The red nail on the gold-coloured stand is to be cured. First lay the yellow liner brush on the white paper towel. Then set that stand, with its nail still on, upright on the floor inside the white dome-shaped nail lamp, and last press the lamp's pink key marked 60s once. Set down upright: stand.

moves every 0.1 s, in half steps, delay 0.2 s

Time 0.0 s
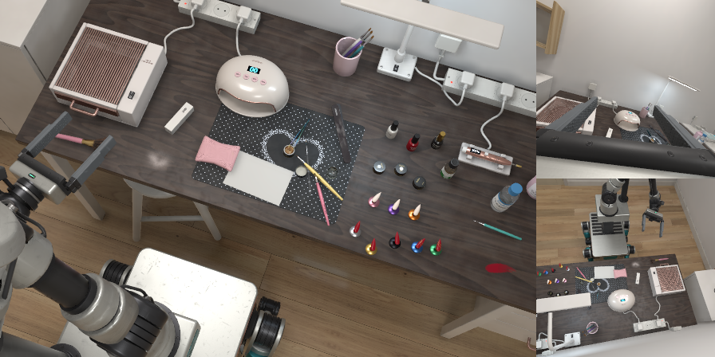C568 R407804401557507582580474446128e399722316

hold
R503500500500502500500
R516504503499508502500
R540512511496518502500
R572524518493532502500
R605534520492548503500
R635546519489562506500
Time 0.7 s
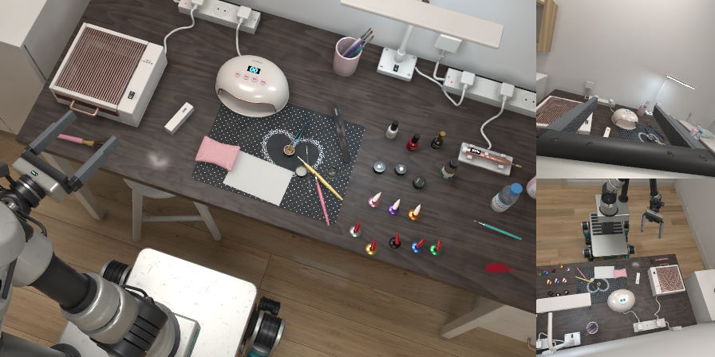C568 R415806403566509575574474438128e399723318

R660554512486574509500e491536577
R682564502488584514500e499544589
R694572491490590518500e507552602
R700580481493596523500e523558613
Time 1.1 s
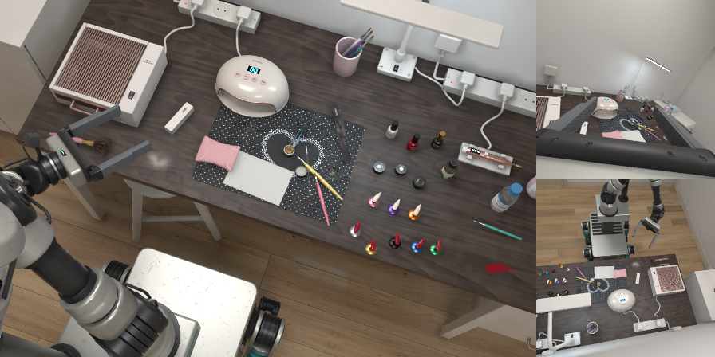C568 R437814405587516546549472417128e397729330

R701586474498598527500e538564621
R698590468503596530500e555570622
R693592467511594530500e573576620
R691592470518588531500e590580613
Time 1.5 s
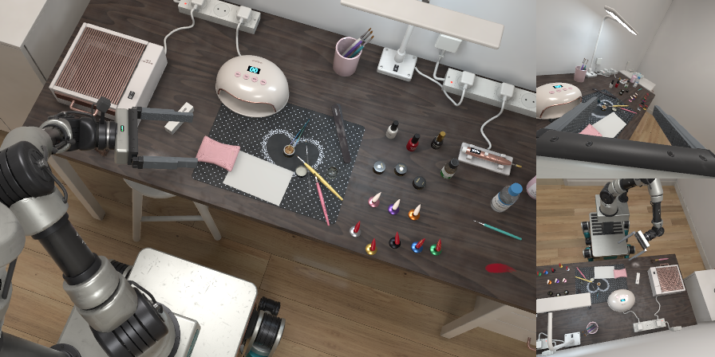C568 R474830401594531487495474404128e402739350

R688592473525580530500e603580604
R686588479529570525500e611582592
R683582482533562521500e619580577
R678574485534552516500e619576562
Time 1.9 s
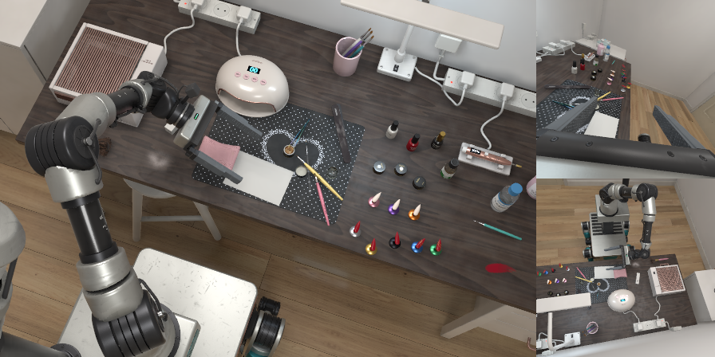C568 R501843397576547455459480411128e417753368

R669566486533544513500e615572548
R655556487530534508500e607564533
R638548488527526505500e595556522
R617540488524518503500e579546513
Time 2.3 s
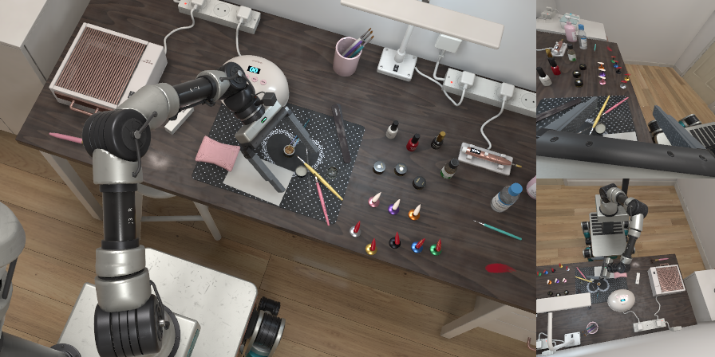C568 R529854394557561445436491424128e437766378

R593530488518512500500e563534507
R566520491514508499500e541526504
R541510496
hold
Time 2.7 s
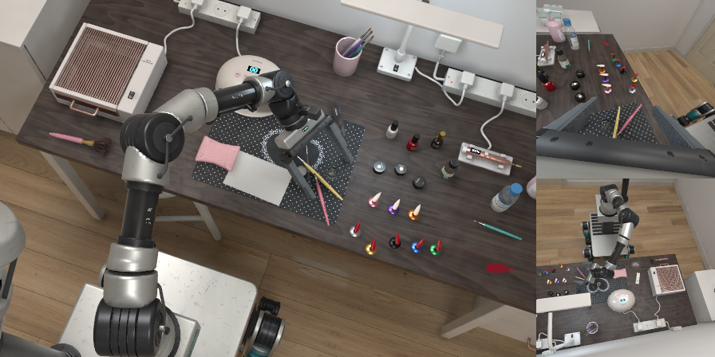C568 R546860392551568447429499430128e449773379

hold
hold
hold
R501516498500500500460
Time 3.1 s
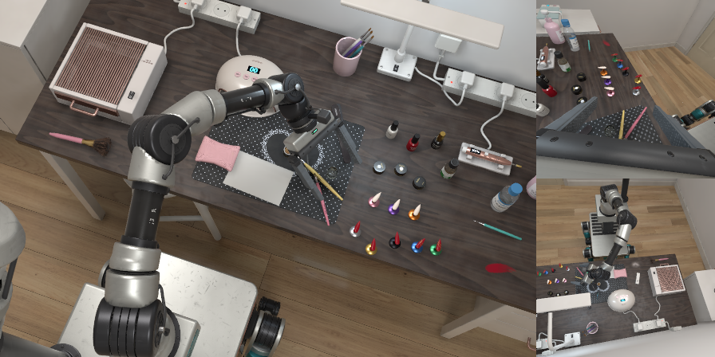C568 R549860392551569448429500430128e450774379

R502530494500500500460
R504546493500500500460
R504552493500500500460
R507560492500500500460
R508564491500500500460
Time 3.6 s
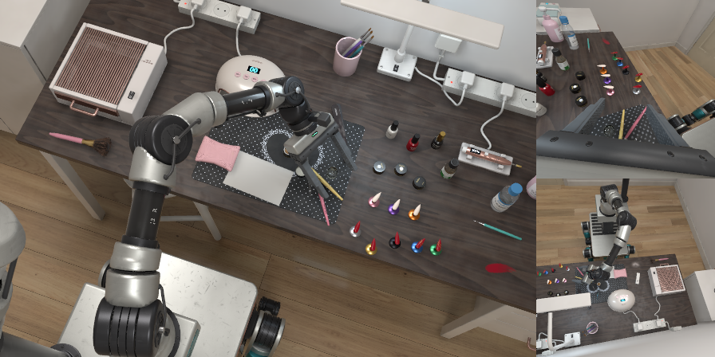C568 R549865391551569448429500430076e451777380

R508564491502500501476
R509558492
R505550494
R503540497
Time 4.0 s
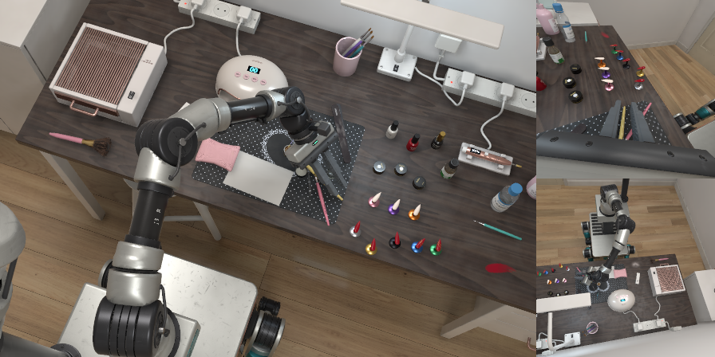C568 R551875390551569448429500430022e454783381

R501526498
hold
hold
hold
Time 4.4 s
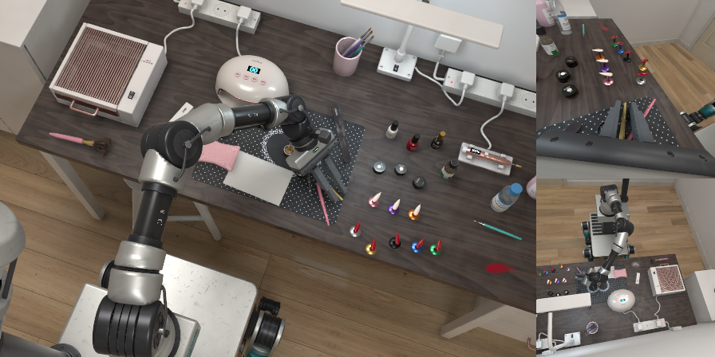C568 R551882389551569448429500430022e455786382

R500500500500500500478
hold
hold
hold
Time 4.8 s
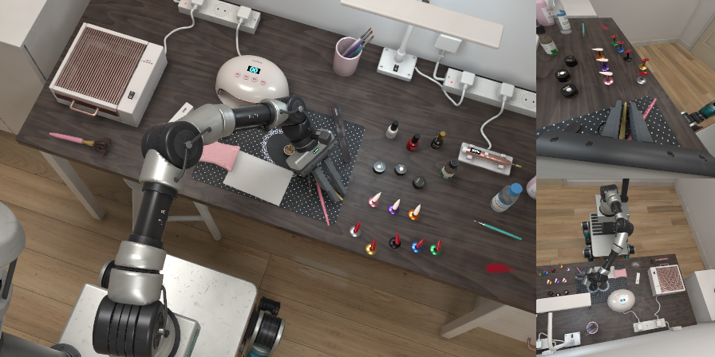C568 R551882389551569449429500430006e455786382

R500498500
R500482500
R497462500
R480438498498500499500e470458498
R457426497e449448498
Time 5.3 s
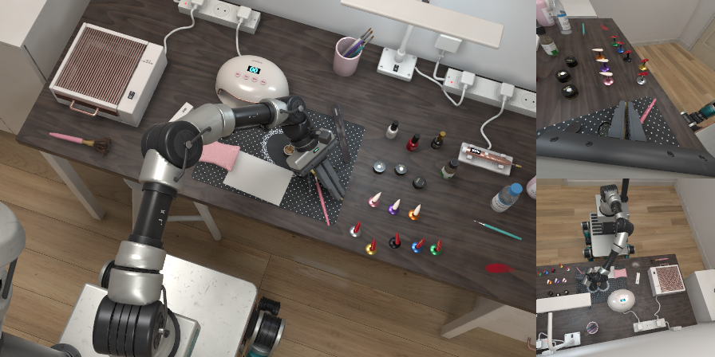C568 R551878389551569449429500430006e454785381

R419440495495502496500e422450498
R389462493494504495500e406460498
R366486492494504495500e394474497
R359498491493504496500
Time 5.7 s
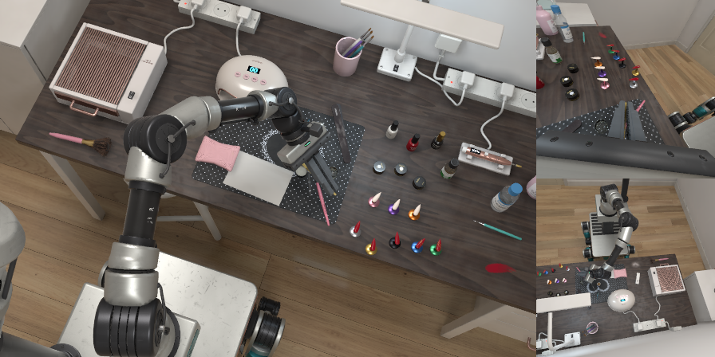C568 R541870389552568448428501430006e443776381

R366510489493506496500
R380524491
R417546494495504496500
R453562496
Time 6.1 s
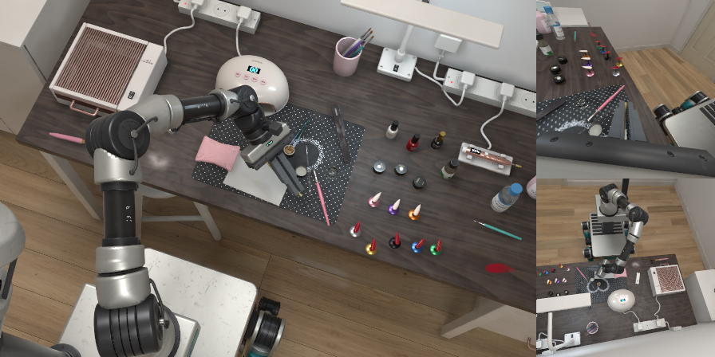C568 R519871387552564444427500432006e427774380

R483562495
R496548499
R499528502502500501500
R499514502
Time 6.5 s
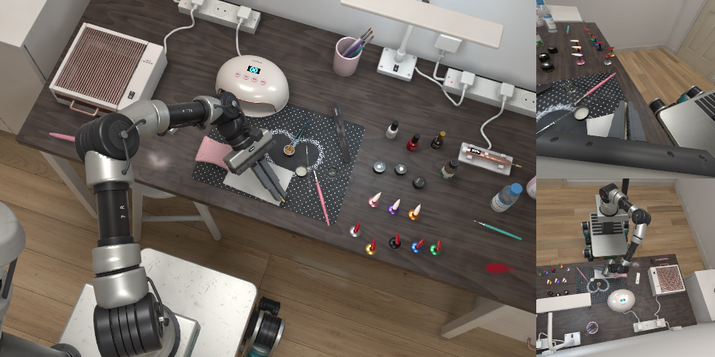C568 R513880387553563443426500433006e424781381

hold
hold
hold
R501500498500500500534
hold
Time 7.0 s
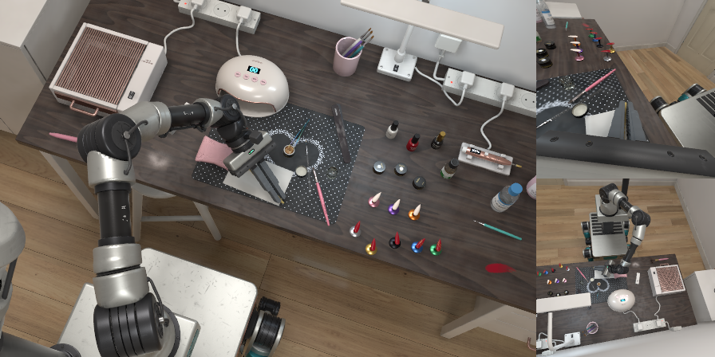C568 R513881387552563443426500432006e424781381

hold
hold
hold
hold
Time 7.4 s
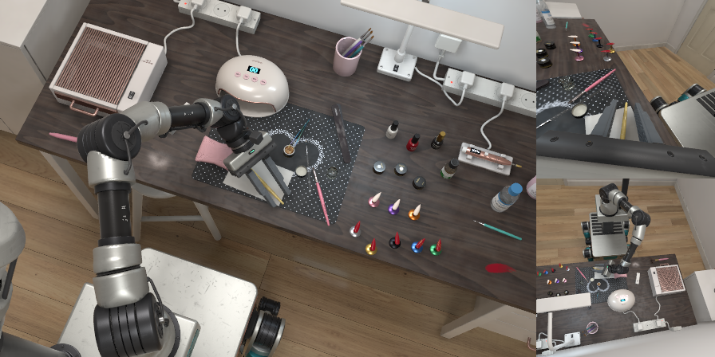C568 R513881387552563443426500432040e424781381

R500490500
R500472500e491484495
R505446497500496500500e488464489
R516420490498490499500e479446482
R534420479497478497500
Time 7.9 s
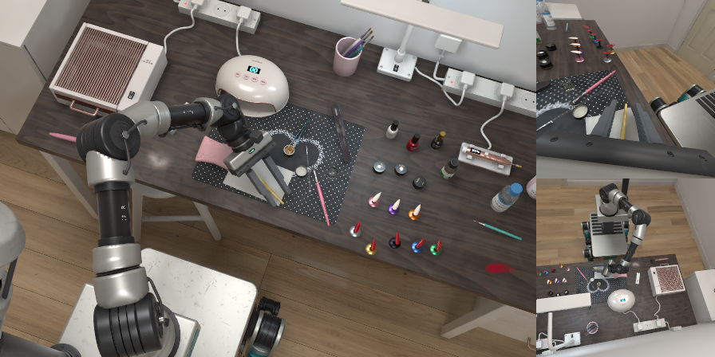C568 R513876386553563444427500432040e424779381

R552440465495466496500
R565468456495456496500
R573486453495452493500
R573494453495450493500
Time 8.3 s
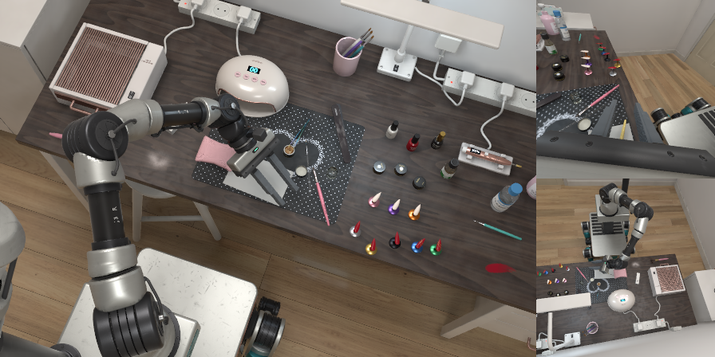C568 R522867381564561453441500419040e419769377

R573496453497450492500
R572496454497450492500
R572496454498450493500
R569496454498450493500
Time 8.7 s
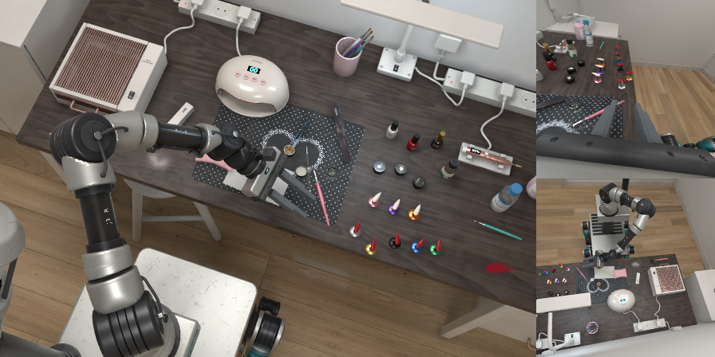C568 R533866374576558470463500407040e414769375

R569496454498450493500
R568496456499450492500
R568496456499450492500e502634528
R568494456499450492500e529646528
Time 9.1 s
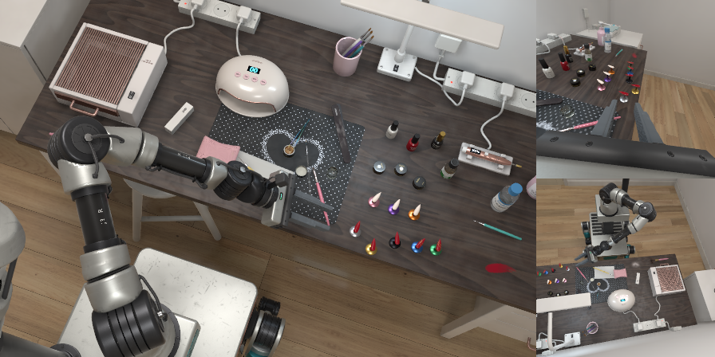C568 R544866367583555492490500401040e410781378

R568494456501450493500
R567494457502450491500
R565496456502450491500
R561502460504452490500
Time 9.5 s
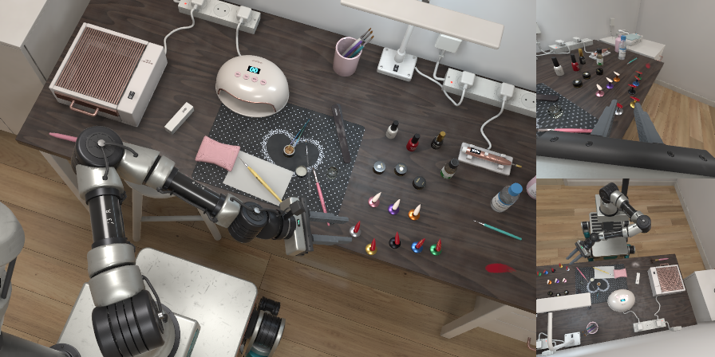C568 R556865359584551515517500402040e418804383

R559516466505456488500e645602492
R551528478506466484500e628566487
R538536490509478484500e596528491
R523530498508490485500e556506493
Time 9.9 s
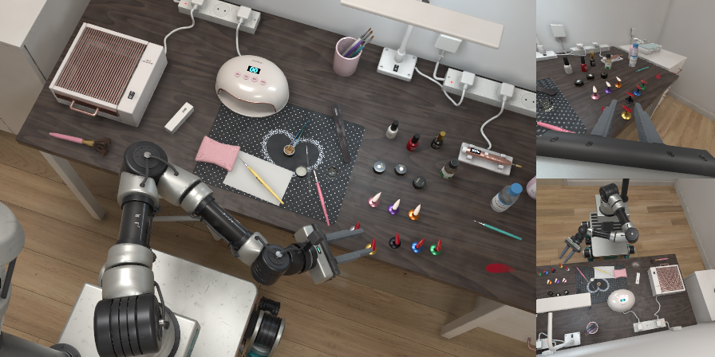C568 R566868353581544538543500410040e440822382

hold
R504508501
hold
R500502500
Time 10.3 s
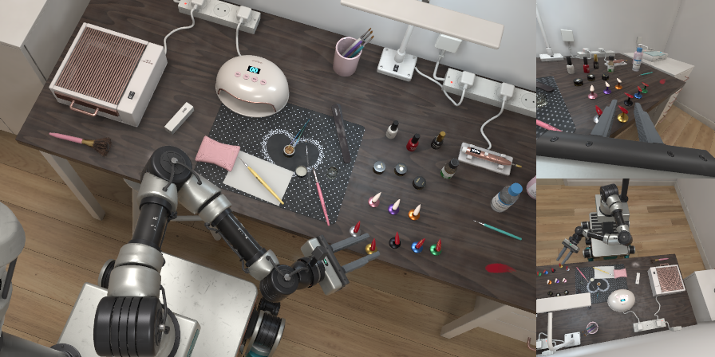C568 R568871353582539542545500411040e447823381

hold
R500504500
R506516502
R510530506
R516546509
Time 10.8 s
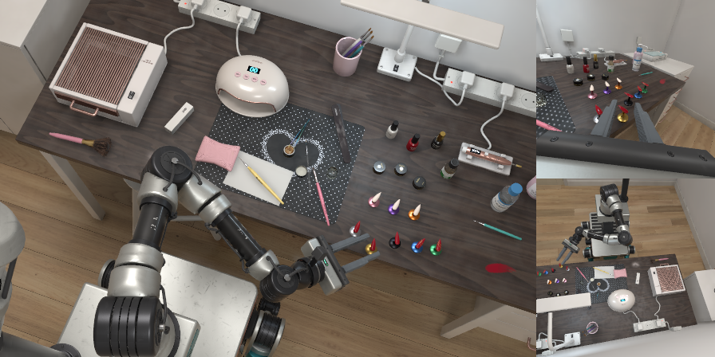C568 R569871353582539541545500411040e447823381

R516552509e521512494
R515548508e527498497
R510536504e527488500
R505520504e520488499
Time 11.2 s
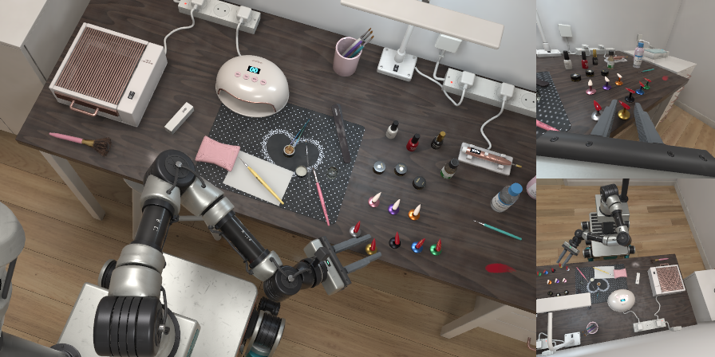C568 R571879354582539541545500411040e450825380

R502510501e508494499
hold
hold
hold
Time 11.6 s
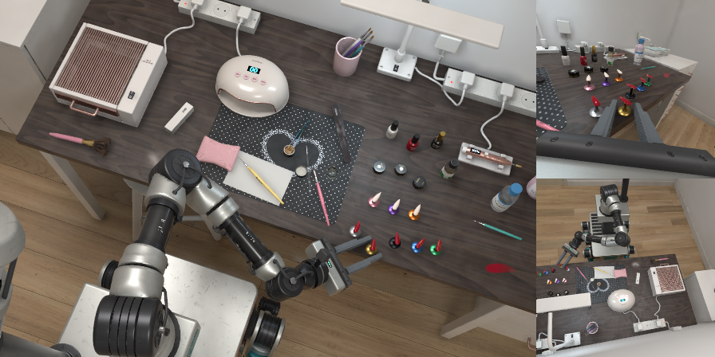C568 R572882355582539541545500411040e452824380

R500500500500500500483
hold
hold
hold
R500492500
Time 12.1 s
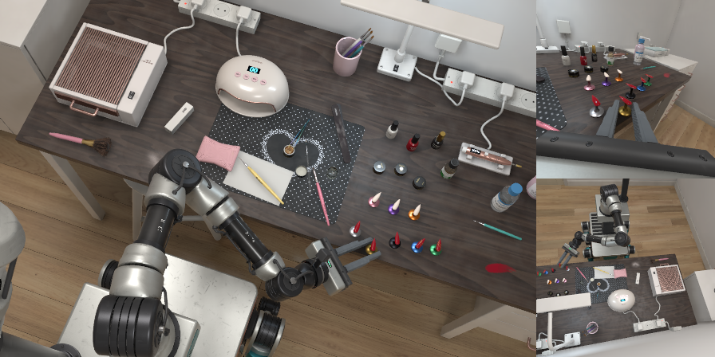C568 R572882355582539541545500411029e452824380

R497474500
R492448503500498500500
R481424510500496500500
R461422530500490500500
R436438558500482500500
